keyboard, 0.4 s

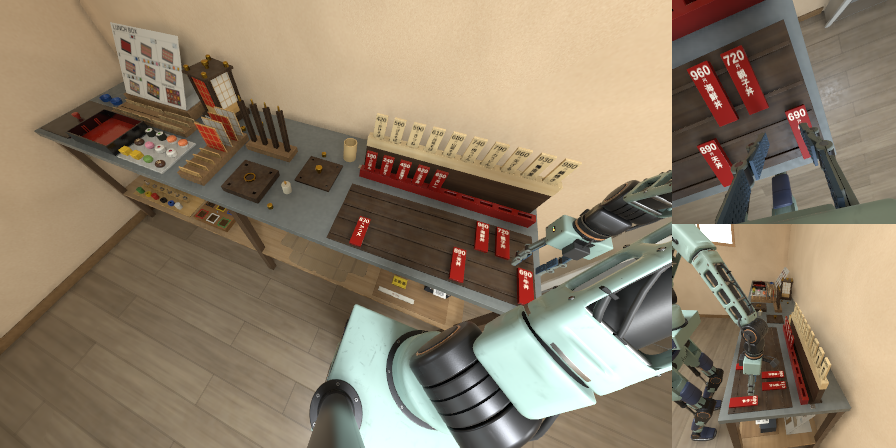R 576 626 250, -2 100 -5, 88 -1 -47, 55. Base. Camera 719, 0 85 53, 100 0 0

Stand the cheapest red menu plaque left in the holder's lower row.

> d26 f15 s24 k13 q6 j7
